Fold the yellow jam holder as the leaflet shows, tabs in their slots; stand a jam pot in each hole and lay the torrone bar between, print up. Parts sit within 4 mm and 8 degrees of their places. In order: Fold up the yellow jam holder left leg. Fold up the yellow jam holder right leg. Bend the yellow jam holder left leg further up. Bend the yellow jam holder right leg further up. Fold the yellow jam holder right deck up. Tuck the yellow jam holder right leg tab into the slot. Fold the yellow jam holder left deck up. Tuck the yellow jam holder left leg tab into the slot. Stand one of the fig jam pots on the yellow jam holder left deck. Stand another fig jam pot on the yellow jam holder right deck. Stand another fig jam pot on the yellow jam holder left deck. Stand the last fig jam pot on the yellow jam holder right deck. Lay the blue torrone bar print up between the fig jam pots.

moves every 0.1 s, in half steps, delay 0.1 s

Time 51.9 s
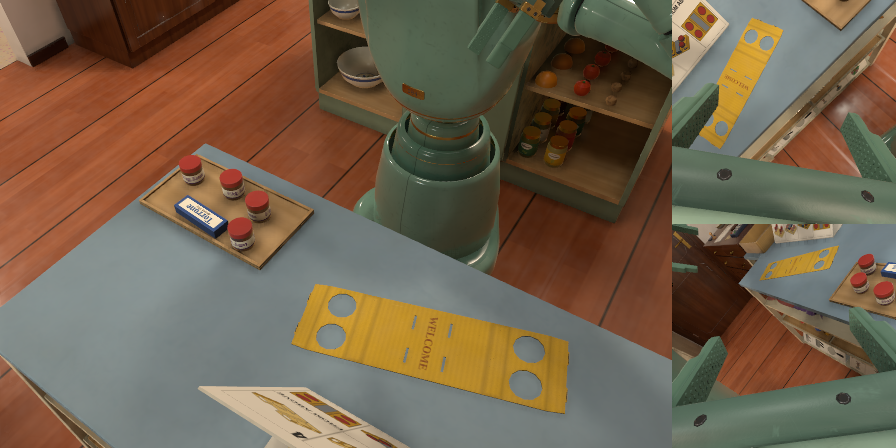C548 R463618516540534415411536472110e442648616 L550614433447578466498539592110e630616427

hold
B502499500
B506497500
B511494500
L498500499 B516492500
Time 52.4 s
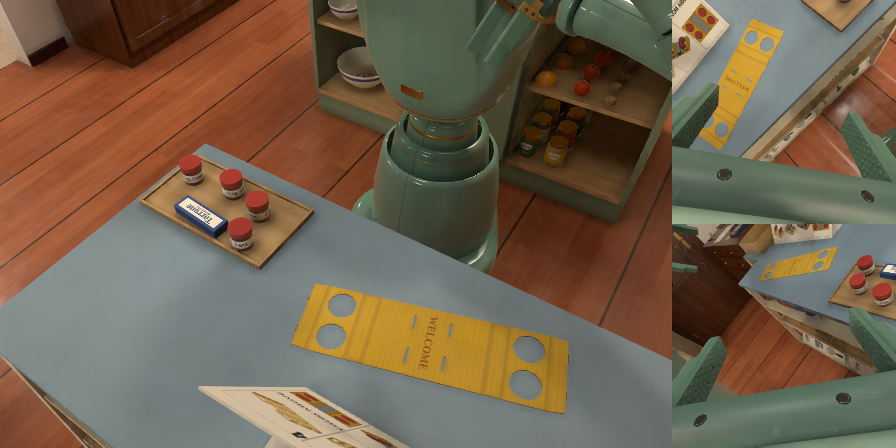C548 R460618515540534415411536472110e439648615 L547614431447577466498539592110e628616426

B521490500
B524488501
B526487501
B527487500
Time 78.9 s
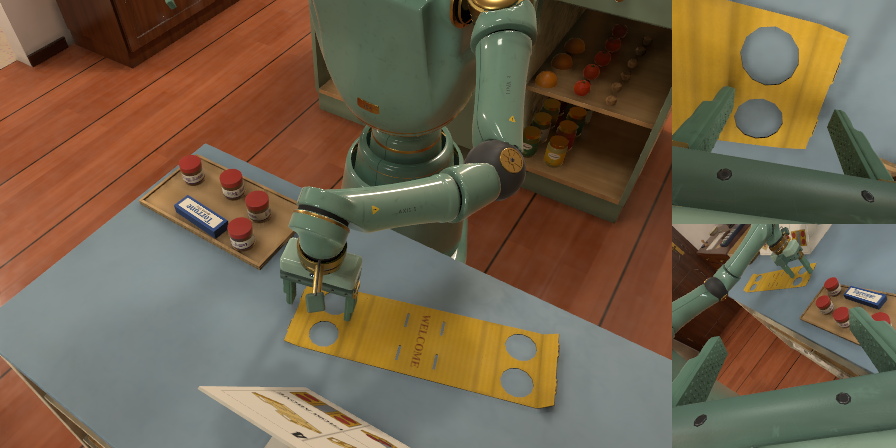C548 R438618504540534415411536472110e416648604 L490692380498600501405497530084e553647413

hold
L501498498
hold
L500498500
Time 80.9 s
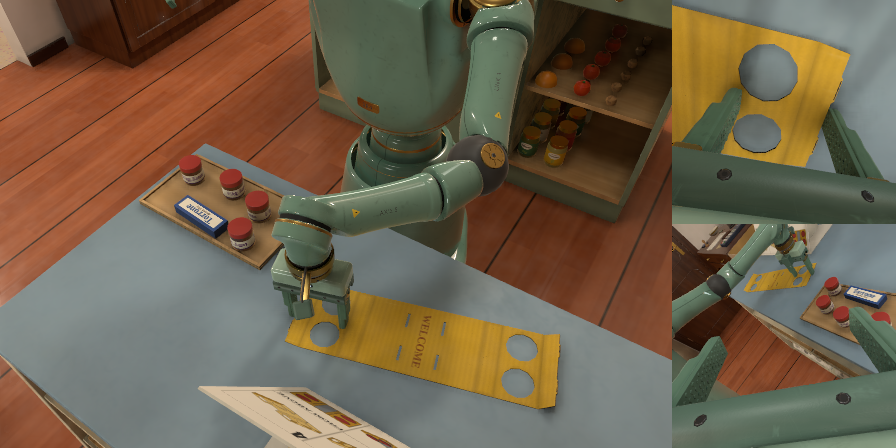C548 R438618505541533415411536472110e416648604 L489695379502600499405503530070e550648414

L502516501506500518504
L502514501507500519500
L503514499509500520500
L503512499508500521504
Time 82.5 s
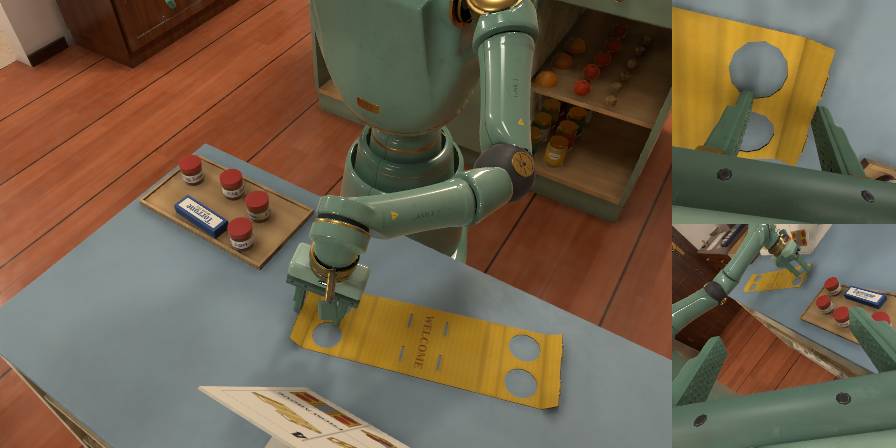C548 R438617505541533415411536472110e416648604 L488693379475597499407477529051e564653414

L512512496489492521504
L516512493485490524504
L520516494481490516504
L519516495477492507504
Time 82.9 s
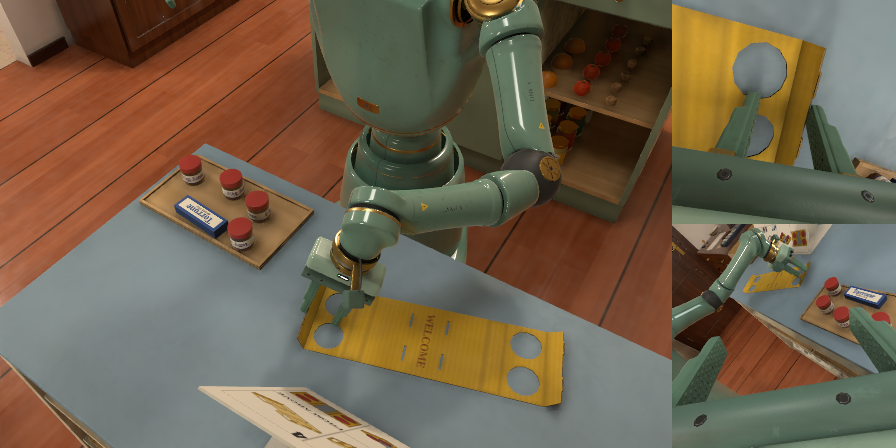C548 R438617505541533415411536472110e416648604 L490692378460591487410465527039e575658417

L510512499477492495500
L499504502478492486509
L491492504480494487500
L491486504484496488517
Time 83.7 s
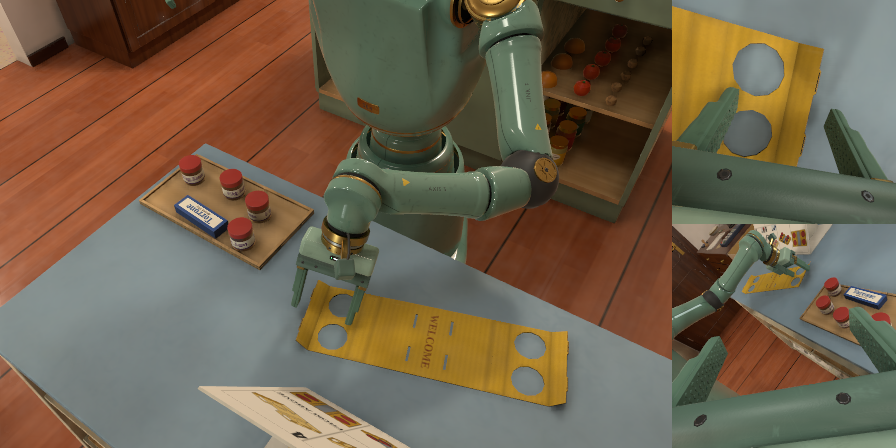C548 R438617504540534415411536472110e416648604 L491691378478594474405485527077e570656415

L513506501526504476500
L514504499525504478516
L514504499525504478500
L514504499523504479500
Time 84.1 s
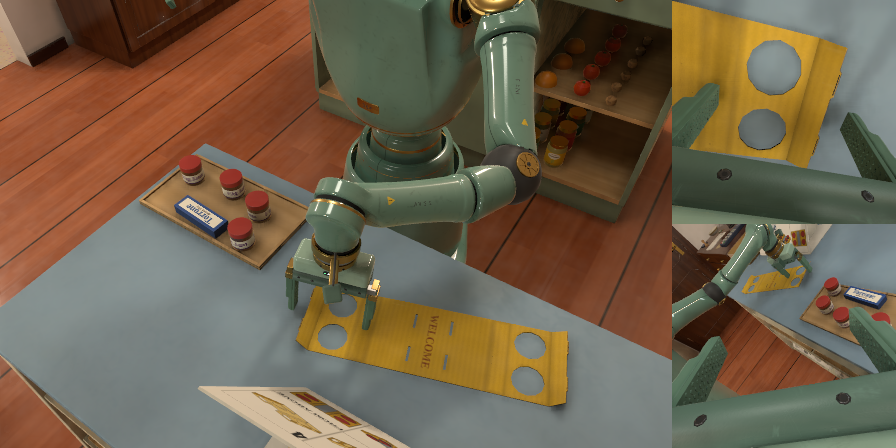C548 R438617504540534415411536472110e416648604 L494692378494600494404496529109e561650413

L509502501513502487500
L502500501505500496500
hold
hold
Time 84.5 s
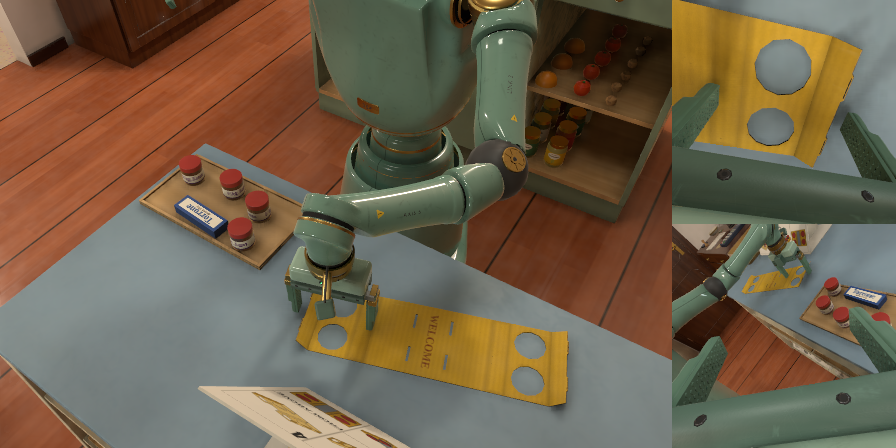C548 R438618504541534415411536472110e416648604 L495693378500600500404500529109e557648413

L509502496500498500500
L517504496500496500500
L514512497
L507520497501498503500
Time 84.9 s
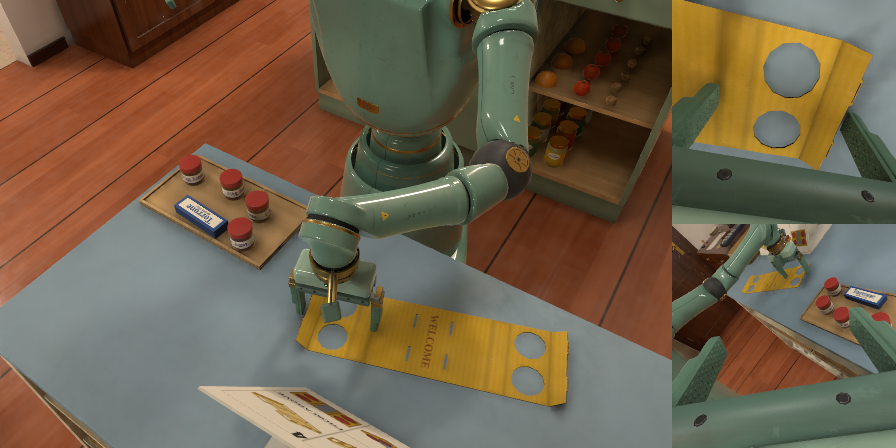C548 R438617504541534415411536472110e416648604 L497694377500600500404500527109e559649413

L507520497
L514520497500500500484
L515522498501500498500
L514522497501500498476
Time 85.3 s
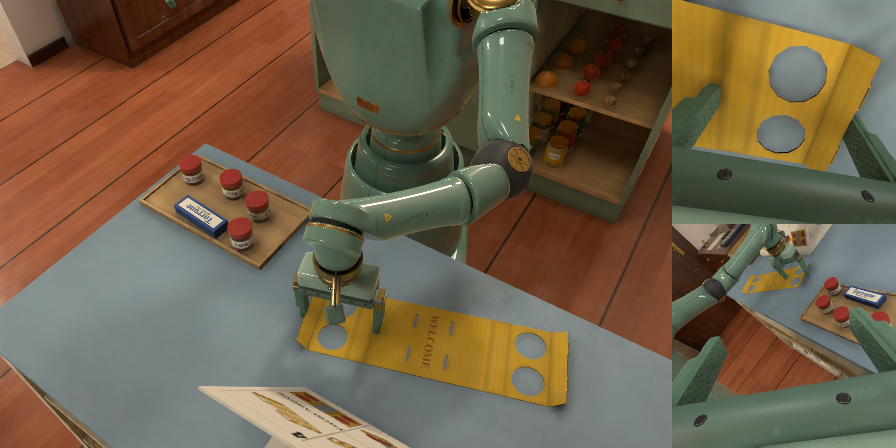C548 R438618505540533415411536472110e416648604 L498695377500600499404501527093e560649413

hold
L502520501
hold
hold
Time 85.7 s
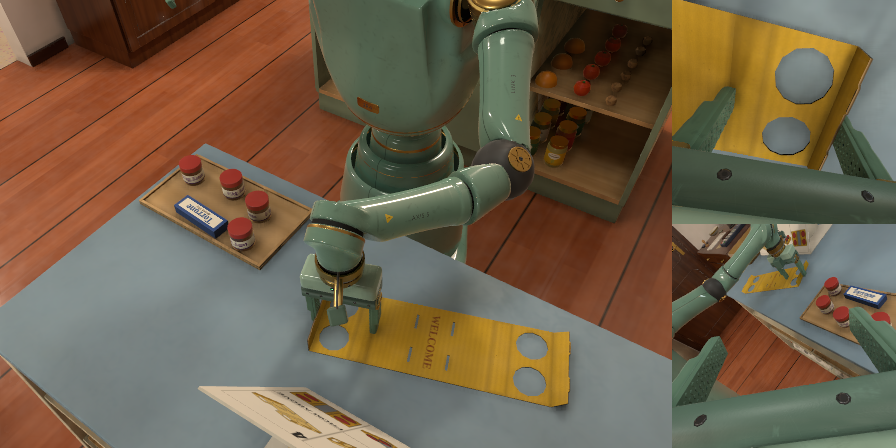C548 R438618505541533415411536472110e416648604 L499695376503600499404503527083e560649413

L502514501500500519495
L503508499496500533500
L506504499495498539493e569536517
L507504497496498540500
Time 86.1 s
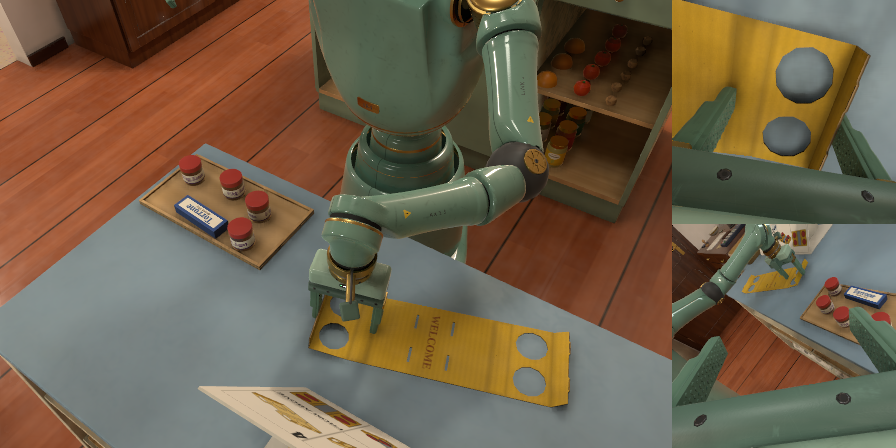C548 R438617505541533415411536472110e416648604 L499693376485599496405487527079e569653414

L509504496497496538494
L511504497496494537500
L512504496499494537494
L514506497501496536500
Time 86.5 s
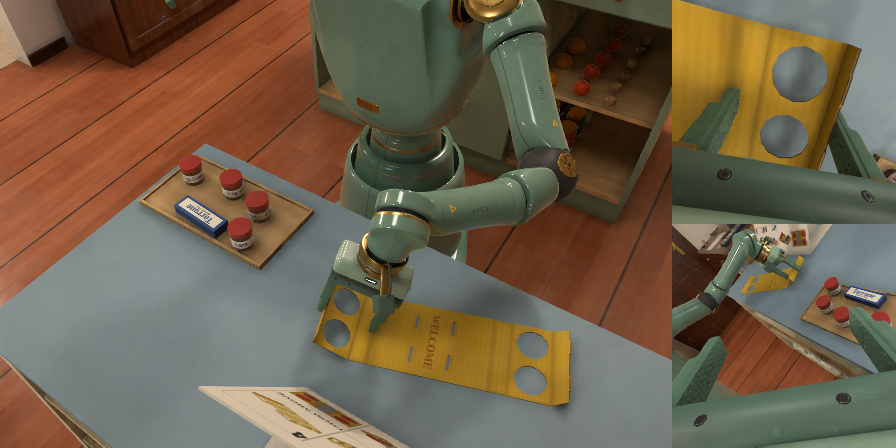C548 R438618505541533415411536472110e416648604 L500690376455589492413458525074e582657418

L515508495505498534493
L515508495508498533500
L518510494511498532494
L518510494511500532500
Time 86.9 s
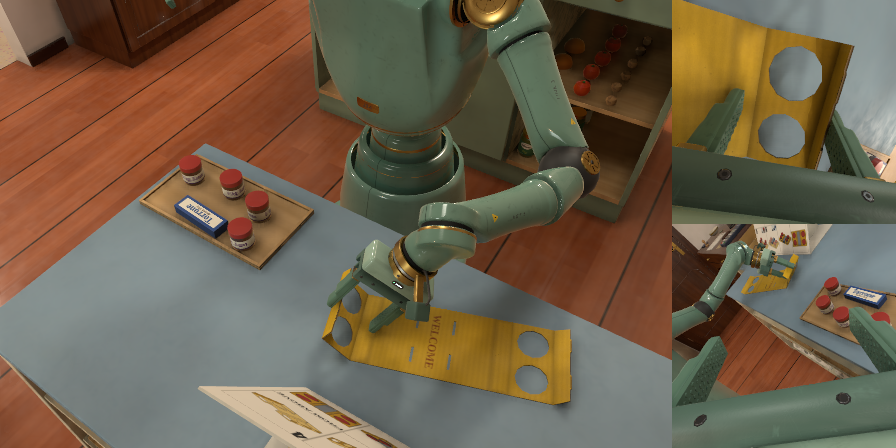C548 R438618505541533415411536472110e416648604 L502688376436576496425438522063e591661423

L515510495509500531497
L517512496509498527493
L518520494507498519500
L520524494505498508493
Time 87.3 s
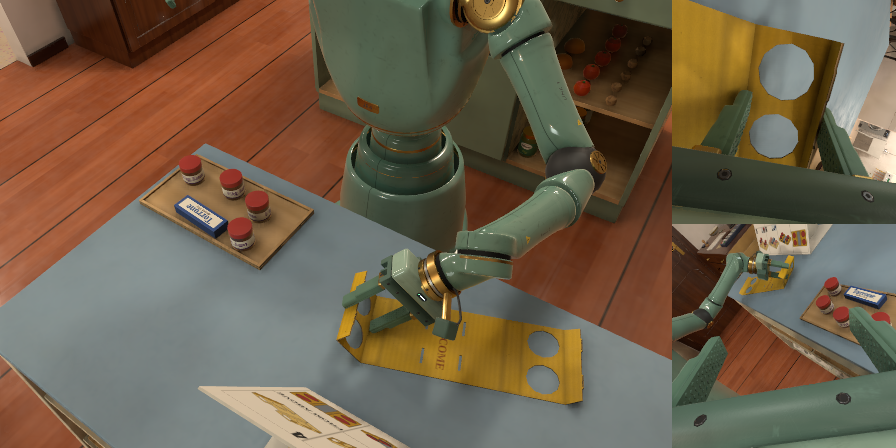C548 R438617505541533415411536472110e416648604 L504687375420560500441421518056e595666429

L520530494
L515534495499500490493
L509534496493496477500
L508534498486492466500
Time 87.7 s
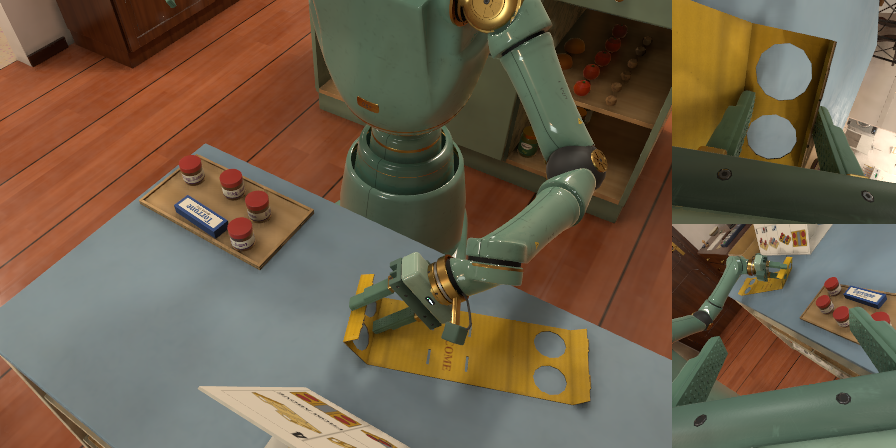C548 R438618505540533415411536472110e416648604 L506687375421562498439423518050e596665429

L500530500482490461500
L492522505482492461500
L487512506480492464500
L481502507478492467518
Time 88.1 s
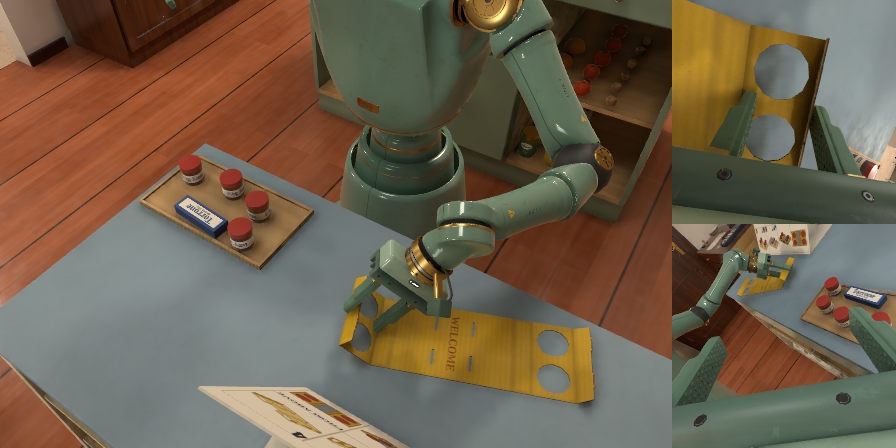C548 R438618504541534415411536472110e416648604 L504689375440578482420444522046e595661425

L478490510477492472500e465500485
L479472508477494476500e461498483
L491444504484496483500
L506426499495498492505
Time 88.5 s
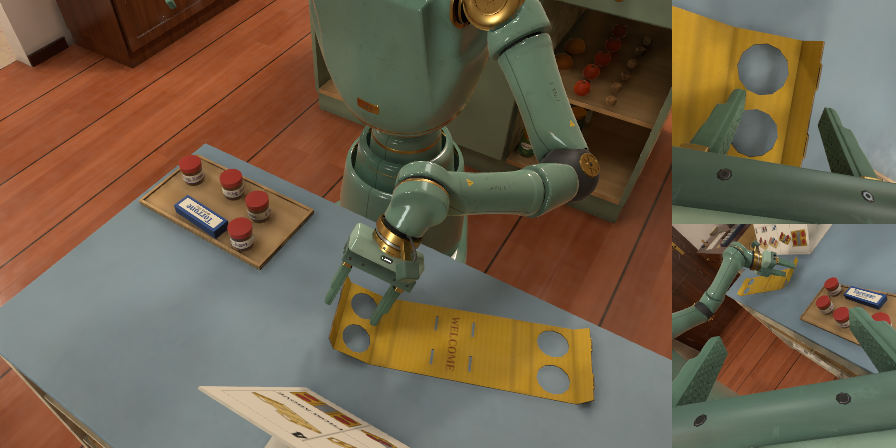C548 R438618504541534415411536472110e416648604 L501683376456583467411463525066e589659421

L528432493504502493500
L547452489508502491506
L568474481510502487500
L585494477513504482506
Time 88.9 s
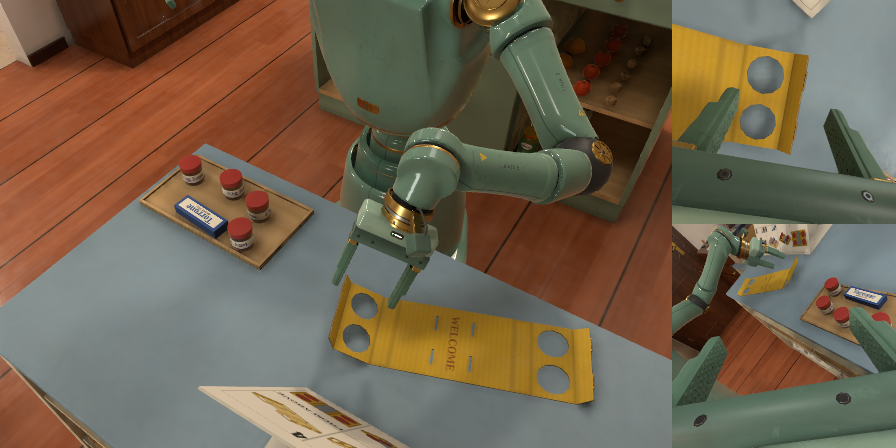C548 R438617504541534415411536472110e416648604 L510672373462588471408468525077e593650417

L593508475514504481500
L593516475514504481507
L591524474514504481500
L591530474513504480506
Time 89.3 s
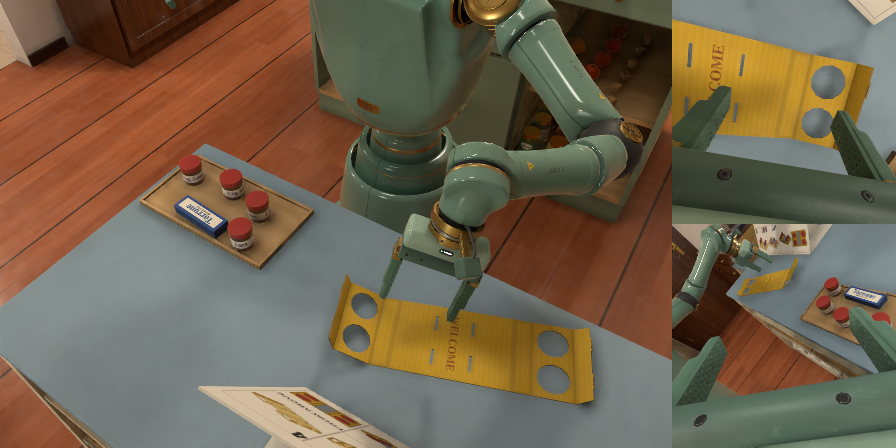C548 R438617504541534415411536472110e416648604 L530675368474595482405479525090e601643418

L592532477512504481500
L592530477513502482507
L593530475514502481500
L591530474513504480506
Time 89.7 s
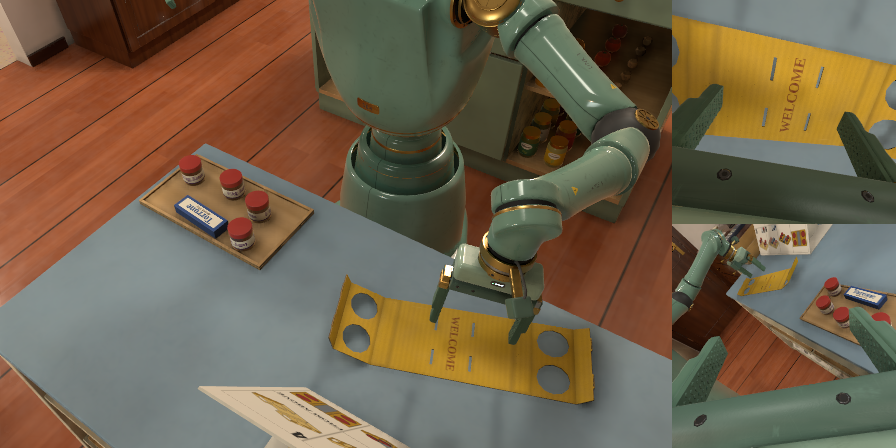C548 R438617504541534415411536472110e416648604 L550681362487599492404490525103e605640419

L593528475513504480500
L586524478512504481500
L555514487507502488500
hold
